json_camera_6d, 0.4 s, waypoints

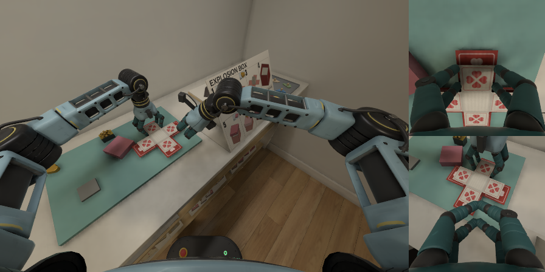R -76 -25 496, -61 34 72, 34 -71 62, 0, tips 19 -2 130, 19 7 131, -19 5 130, -19 -5 130. L -241 -42 620, -4 61 79, 72 -53 45, 57, tips 19 36 131, 19 -37 131, -19 -37 131, -19 36 131. Base. Camera 1280, 0 -66 -75
{"right": {"position": [-0.076, -0.025, 0.496], "rotation": [-0.719, -0.618, -0.318, 0.336, -0.710, 0.618], "gripper": 0.000, "thumb": [0.019, -0.002, 0.130], "index": [0.019, 0.007, 0.131], "middle": [-0.019, 0.005, 0.130], "ring": [-0.019, -0.005, 0.130]}, "left": {"position": [-0.241, -0.042, 0.620], "rotation": [-0.689, -0.592, 0.419, 0.723, -0.527, 0.446], "gripper": 0.057, "thumb": [0.019, 0.036, 0.131], "index": [0.019, -0.037, 0.131], "middle": [-0.019, -0.037, 0.131], "ring": [-0.019, 0.036, 0.131]}, "base": [0.000, 0.000, 0.000]}

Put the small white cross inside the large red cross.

{"right": {"position": [-0.076, -0.025, 0.496], "rotation": [-0.719, -0.617, -0.318, 0.336, -0.710, 0.618], "gripper": 0.000, "thumb": [0.019, 0.022, 0.113], "index": [0.019, -0.032, 0.100], "middle": [-0.019, -0.031, 0.101], "ring": [-0.019, 0.031, 0.101]}, "left": {"position": [-0.241, -0.041, 0.621], "rotation": [-0.690, -0.593, 0.416, 0.723, -0.530, 0.444], "gripper": 0.077, "thumb": [0.019, 0.047, 0.131], "index": [0.019, -0.047, 0.131], "middle": [-0.019, -0.047, 0.131], "ring": [-0.019, 0.047, 0.131]}, "base": [0.000, 0.000, 0.000]}
